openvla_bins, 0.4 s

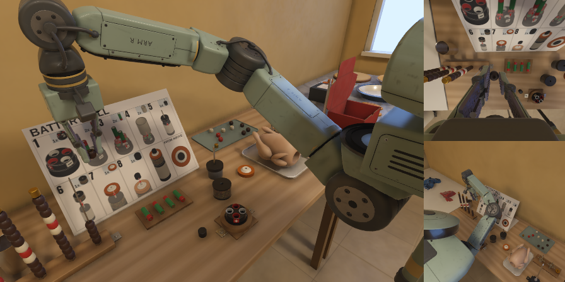R -258 15 500, -7 78 62, 76 -36 54, 18. Base. Camera 510, -5 -86 -50

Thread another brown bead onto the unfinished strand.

106 136 97 130 126 127 33 128 128 128
